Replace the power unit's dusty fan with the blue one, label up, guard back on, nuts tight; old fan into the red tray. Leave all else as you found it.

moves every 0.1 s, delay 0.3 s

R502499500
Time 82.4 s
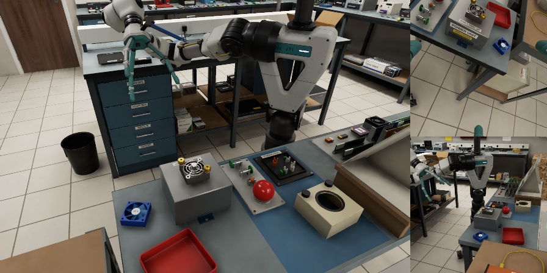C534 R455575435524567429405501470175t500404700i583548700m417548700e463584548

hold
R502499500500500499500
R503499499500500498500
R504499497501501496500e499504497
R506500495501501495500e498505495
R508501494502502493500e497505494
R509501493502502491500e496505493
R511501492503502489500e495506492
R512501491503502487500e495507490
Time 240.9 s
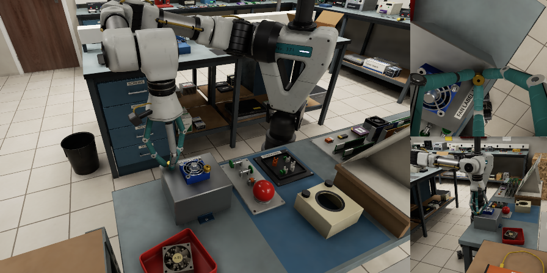C534 R477605378500600500463500593014t500487700i511507700m487507701e442528460

Ri492495497
Rm508495497
hold
hold
R502493500500497501500
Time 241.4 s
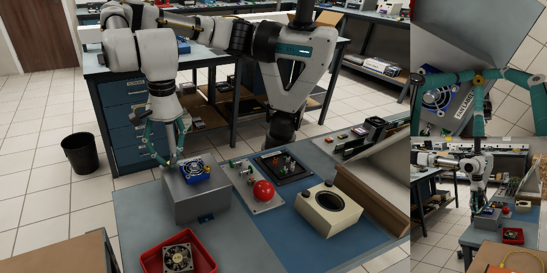C534 R477605378500600500463500593013t500487699i511506699m488507699e442528460

R503487500500493501500
R504483499500483500500
R505483499500471500500
R505486498500457500500
R506488498500447500500e501502496
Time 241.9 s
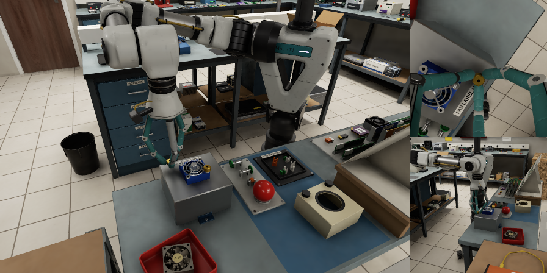C534 R477603378499600500458500591013t500487699i511506699m488507699e442527460

R507490498500441500500e501502496
R507492498501438500500e501502495
R507494498500436500500e500505496
R508495498500436500500e500505496
R508496498500436500500e499506497
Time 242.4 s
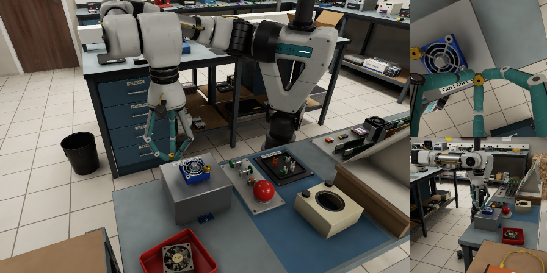C534 R479598377500600500409500542013t500487699i511506699m488507699e443527458

R508496498500436500500e500507495
R508497498501436500500e499507494
R508498498501436500500e500506494
R507498497500436500500e500505494
R507498497500438500500
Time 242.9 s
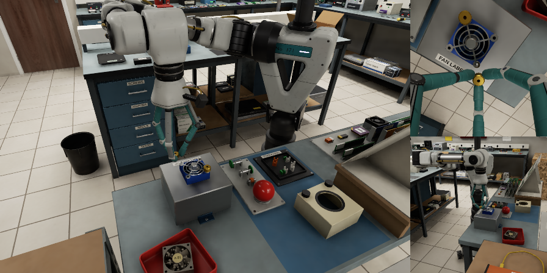C534 R482596376500600500414500449013t500487699i511506699m488507699e443528456

R507498498500443500500
R507499499500451500500
R505500499500463500500
R504501500500475500500
R503500500500487500500
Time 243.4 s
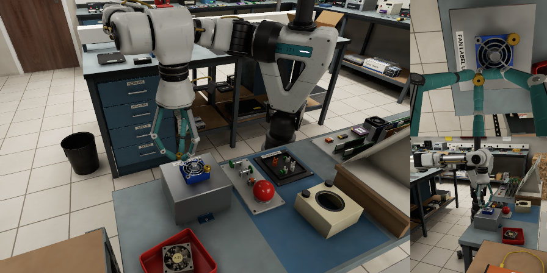C534 R485596375500600500488500401013t500487699i511506699m488507699e444531453

hold
hold
hold
hold
R501501501
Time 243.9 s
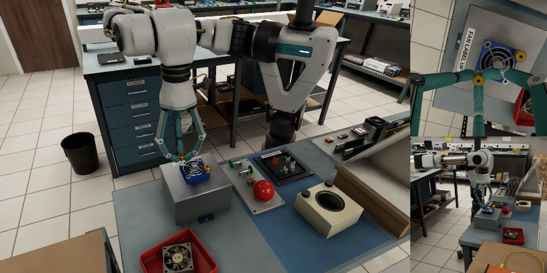C534 R486597375500600500517500402013t500487699i511506699m488507699e443532452

R500502501
R500503501
hold
R502502500
R502504500
R502505500
R501504500
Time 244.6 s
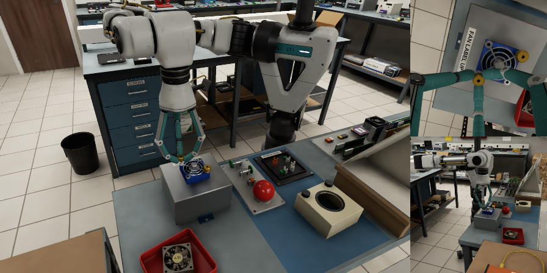C534 R485598375500600500517500401013t500487699i511506699m488507699e443533453

hold
hold
R502499501500513500500e500497502
R502499500500529500500t500509497i486493495m513492495
R502499500500547500500t500512496i482491493m516489493
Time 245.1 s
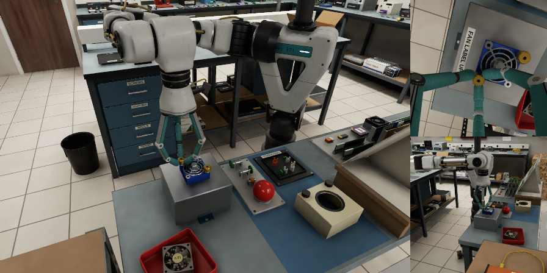C534 R485600375500600500517500401013t500487699i511506699m488507699e443534453

R501500500500558500500
R501499500500565501500t500512496m517489493
R501499500500568501500m517490493e501493501
R501499500500569501500
R501499500499569500500
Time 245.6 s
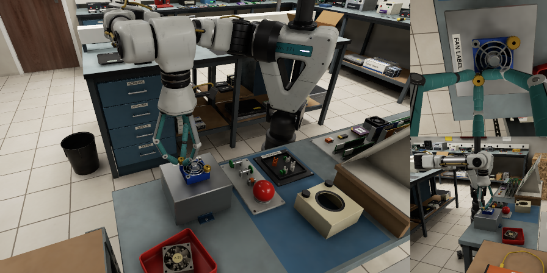C534 R485600375500600500471500404012t500488699i510506699m488506699e443532453

R501499500499568500500e500494504
R501499500499568500500
R501499500500569500500e501492503
R501499500500569500500
R500499500500569500500
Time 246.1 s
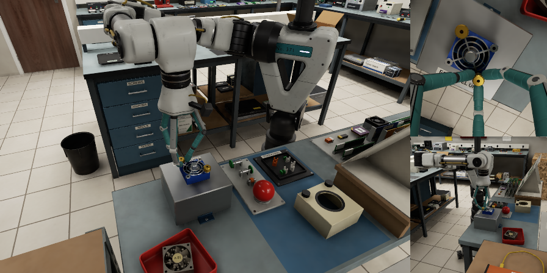C534 R485600375500600500403500475012t500488699i510506699m488506699e444529453

R501499501500569500500e501492504
R501499501500569501500
R501499501500568501500
R501499501500568501500
R501499501499569500500e501493504
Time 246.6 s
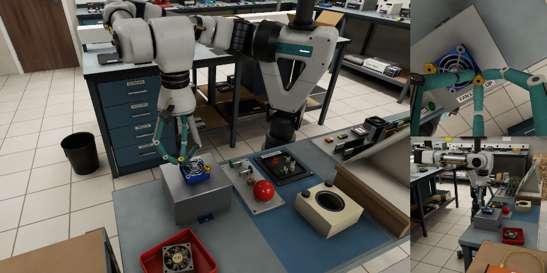C534 R485600375500600500429500571012t500488699i510506699m488506699e445526454

R501499501499569500500
R501499501500569500500
R501499501500569500500e503490502
R501499501500569500500
R502499501500569501500
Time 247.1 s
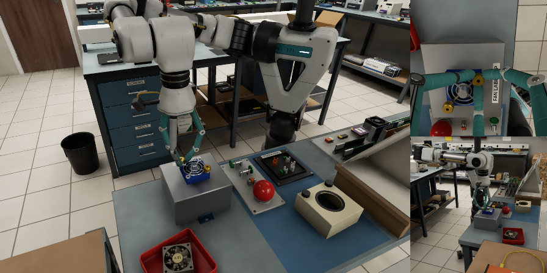C534 R485600375500600500525500597012t500488699i510506699m488506699e446522454

R502499501500568501500i484490493
R502499501500568500500e504489502
R502499501500569500500
R501499501500569500500
R501499501500567500500
